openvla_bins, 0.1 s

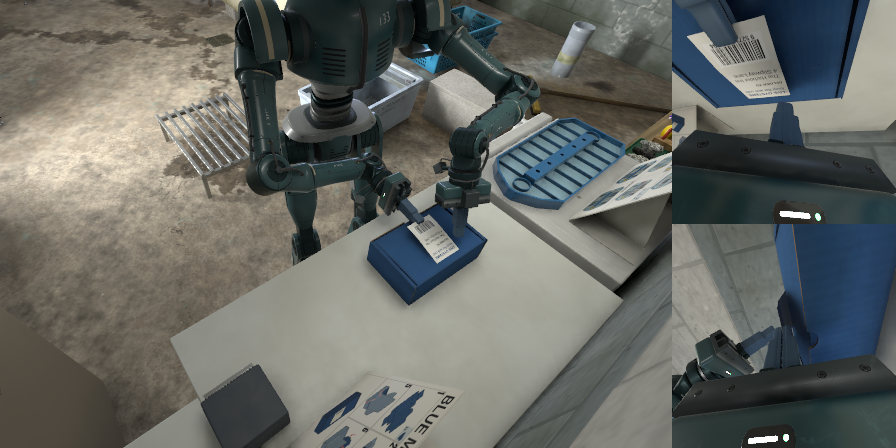R 205 -10 932, 56 71 -43, -11 58 81, 0. L 289 17 878, 5 90 43, 98 -12 14, 0. Base. Camera 802, 4 -64 -77

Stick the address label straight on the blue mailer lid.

127 129 129 128 128 128 0 120 134 127 128 128 128 0 128 128 128
